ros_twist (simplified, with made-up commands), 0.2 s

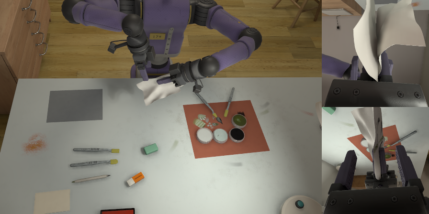R 362 -86 233, 16 27 -95, -97 22 -10, 56. L 376 -36 196, -15 -81 -57, 97 -23 8, 2. Camera 983 -156 958, -54 12 -83, 8 99 9

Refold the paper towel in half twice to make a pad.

right_twist: {linear: {x: 0.052, y: 0.021, z: 0.003}, angular: {x: 0.09, y: 0.49, z: 0.22}}
right_gripper: {position: 0.056}
left_twist: {linear: {x: 0.007, y: -0.003, z: -0.003}, angular: {x: -0.08, y: -0.47, z: -0.31}}
left_gripper: {position: 0.001}
